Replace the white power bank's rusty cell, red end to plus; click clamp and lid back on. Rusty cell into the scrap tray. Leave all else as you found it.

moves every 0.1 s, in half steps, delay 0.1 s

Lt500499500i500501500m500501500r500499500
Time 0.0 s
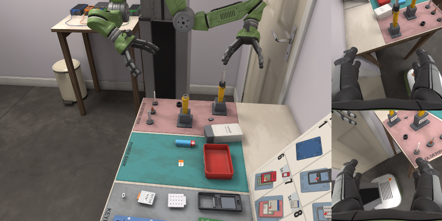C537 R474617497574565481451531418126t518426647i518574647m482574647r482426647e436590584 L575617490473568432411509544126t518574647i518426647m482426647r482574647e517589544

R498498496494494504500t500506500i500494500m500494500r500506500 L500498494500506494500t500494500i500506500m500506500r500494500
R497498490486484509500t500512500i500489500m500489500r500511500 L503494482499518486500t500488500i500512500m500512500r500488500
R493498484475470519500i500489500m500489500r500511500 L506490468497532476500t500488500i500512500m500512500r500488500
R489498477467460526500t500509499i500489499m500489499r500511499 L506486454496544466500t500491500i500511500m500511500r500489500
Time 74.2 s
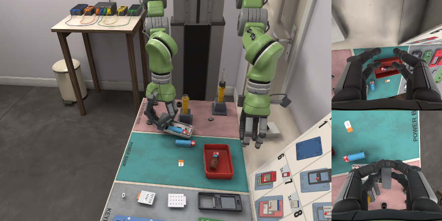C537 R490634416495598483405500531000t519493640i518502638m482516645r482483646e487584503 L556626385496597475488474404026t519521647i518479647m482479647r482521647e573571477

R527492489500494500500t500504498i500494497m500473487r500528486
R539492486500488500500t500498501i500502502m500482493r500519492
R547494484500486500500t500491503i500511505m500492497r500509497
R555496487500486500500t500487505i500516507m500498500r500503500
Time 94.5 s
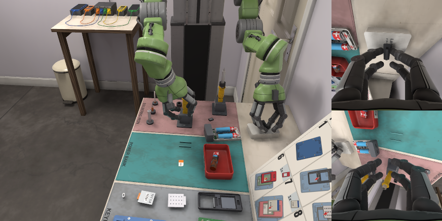C537 R509621414535591520406535503020t518482647i518518646m482518646r482482646e486564479 L579637411504594465600499509011t518513647i518486647m482487646r482514646e581591509

Lm500505500r500495500
Lm500506500r500494500
Lm500505500
Lm500504500r500495500
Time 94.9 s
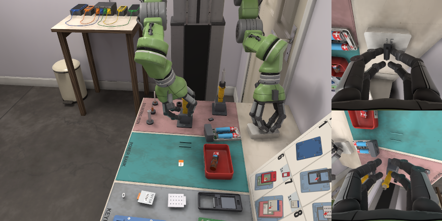C537 R509621414535591521406535503020t518482647i518518646m482518646r482482646e486564479 L579637411504594466600499509013t518514646i518485647m482492647r482509647e581591509

Lt500492497i500512495m500511494r500489494
L498494504t500477488i500533481m500532478r500468478
L494474504t500464476i500548462m500546457r500454458
L484454501t500462472i500550457m500548452r500452453
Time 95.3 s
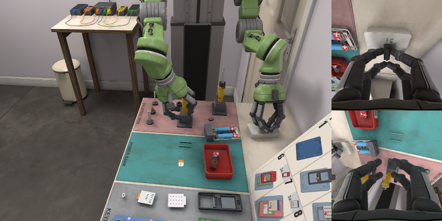C537 R509621414535591520406535503020t518482647i518518646m482518646r482482646e486564479 L579636411504594466600499509008t518512646i518488645m482495646r482505645e581590509

L444456499500502500500i500549458r500453454e483490483
L402472499t500464474m500547454r500453455e471492481
L382496500500502500500e465494480
L386516500502504500500e463494482
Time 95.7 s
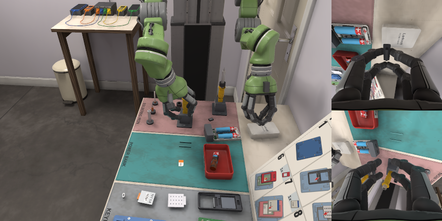C537 R509621414535591520406535503020t518482647i518518646m482518646r482482646e486564479 L564628410503594465600499508007t519511645i518488645m482496645r482505645e576588505

L410522501e471496485
L440516501500502502500e479498489
L470508500e488500495
L488504501
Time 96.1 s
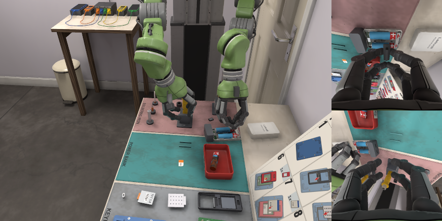C537 R509621414535591520406535503020t518482647i518518646m482518646r482482646e486565479 L547633410503594466600499506007t519511645i518488645m482496645r482505645e571588503

hold
hold
hold
hold
L502516502500502500500
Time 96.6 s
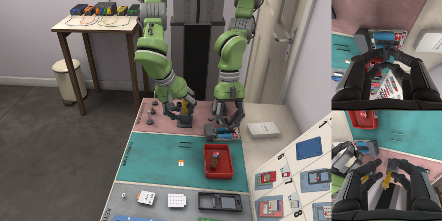C537 R509621414535591520406535503020t518482647i518518646m482518646r482482646e486565479 L546633410502594466600500506007t519511645i518488645m482496645r482505645e571588503

L502534502
L502536502500502500500
L502524502
L502518502
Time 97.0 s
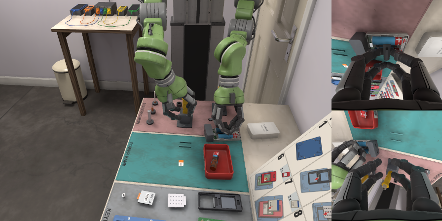C537 R509621414535591520406535503020t518482647i518518646m482518646r482482646e486565479 L547640410502594466600500505007t519511645i518488645m482496645r482505645e572590504

L500516502
L500514502
L500518504
L500520504
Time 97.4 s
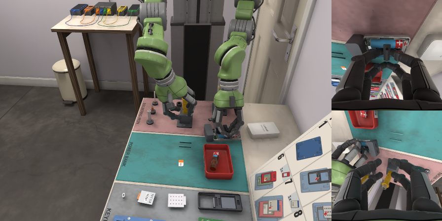C537 R509621414535591520406535503020t518482647i518518646m482518646r482482646e486565479 L547641410502594465600500505006t519511644i518488645m482496645r482505645e572590503

hold
hold
L500520504t500462471i500552452m500549448r500451449
L500524504t500461470i500552451m500550447r500451448
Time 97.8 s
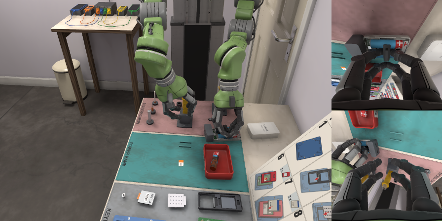C537 R509621414535591520406535503020t518482647i518518646m482518646r482482646e486564478 L547641410502594466600500505006t518511644i518488645m482496645r482505645e572590503

L500524504m500550446
L502520504
hold
hold
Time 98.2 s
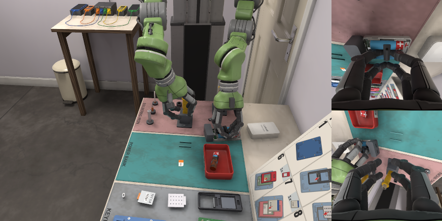C537 R509621414535591520406535503020t518482647i518518646m482518646r482482646e486565478 L546642410501594466600500505006t518511644i518488644m482496645r482504645e572590503

hold
L502514504t500478488i500533481m500532478r500469479
L500510504t500499500i500501500m500501500r500499500
L500506504500498500500t500501500i500500501m500499500r500501500
L502500504t500501500i500499500m500499500
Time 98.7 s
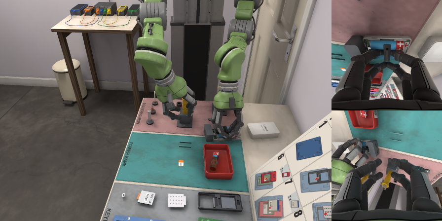C537 R509621414535591520406535503020t518482647i518518646m482518646r482482646e486565478 L546642410502594466600500505009t518513645i518488645m482494646r482507646e572590503

L500496504t500501499i500498500m500499499r500501499
L500490504498498500500t500502500i500498500m500499500r500501500
L500470504t500510500i500490500m500488500r500513500
L502450504500502498500t500519501i500482501m500480501r500520501
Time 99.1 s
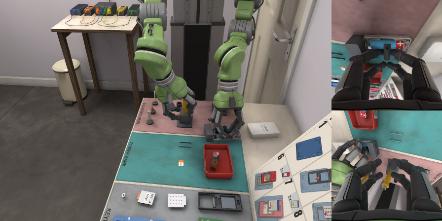C537 R509621414535591521406535503020t518482647i518518646m482518646r482482646e486565479 L546640410502594466600500506016t518516645i518484645m482491646r482509645e572590504

L516446507502520496500t500522501i500478501m500475501r500524501
L532452508506542496500t500520501i500479501m500476500r500523501
L544466506508558494500t500517501i500482501m500478500r500521501
L550478506510564495500t500510501i500489500r500515500
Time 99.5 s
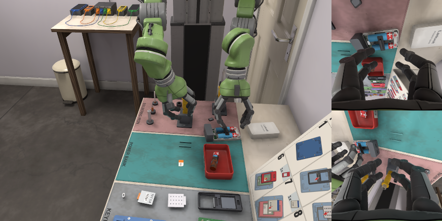C537 R509621414535591520406535503020t518482647i518518646m482518646r482482646e486565479 L552630411496595469598498479065t518542646i518460647m482463647r482536647e574588503

L552486509510568495500t500504500i500495500
L552486509510570493500m500497500
L550494508511568489500t500499500
L550500508511568487500
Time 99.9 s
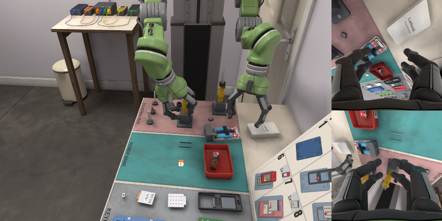C537 R509621414535591520406535503020t518482647i518518646m482518646r482482646e486565479 L563628413488597481575496434074t518546646i518455647m482455647r482545647e579586500

L550508508511568485500
L548510508511566483500
L546512508511564483500
L544510508511562485500
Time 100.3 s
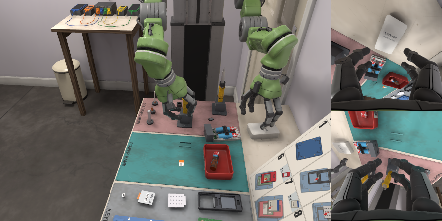C537 R509621414535591520406535503020t518482647i518518646m482518646r482482646e486565479 L573630415493600494534497406074t518545647i518455647m482455647r482545647e581584494

L534508508509550486500
L522506507504532490500
L512502505502518494500
L506498502
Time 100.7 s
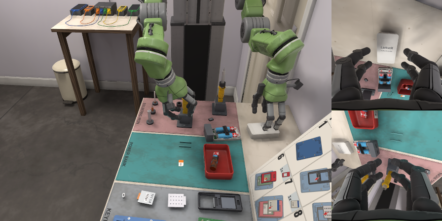C537 R509621414535591520406535503020t518482647i518518646m482518646r482482646e486565479 L579631416500600500506500400074t518545647i518455647m482455647r482545647e582584492

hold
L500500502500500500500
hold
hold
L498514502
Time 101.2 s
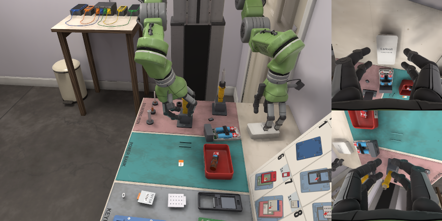C537 R509621414535591521406535503020t518482647i518518646m482518646r482482646e486565479 L579632416500600500506500400074t518545647i518455647m482455647r482545647e582584492

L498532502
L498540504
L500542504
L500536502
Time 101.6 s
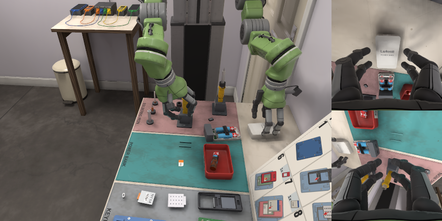C537 R509621414535591520406535503020t518482647i518518646m482518646r482482646e486565479 L579640416500600500506500400074t518545647i518455647m482455647r482545646e582586493

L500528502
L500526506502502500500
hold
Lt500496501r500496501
